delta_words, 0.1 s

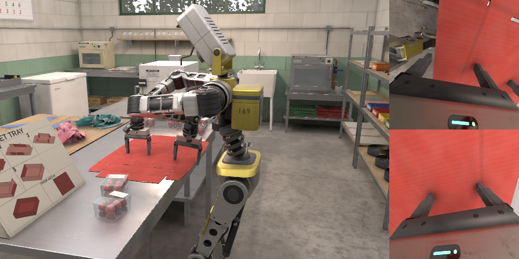R -281 572 1692, 0 100 -1, -97 0 26, 101. L -40 575 1581, -13 99 4, -96 -14 26, 101. Base. Camera 586, 0 26 97, 100 0 0

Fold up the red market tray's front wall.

R right 3 down 18 tipaway 0 L left 11 away 3 tipaway 0 B500500500
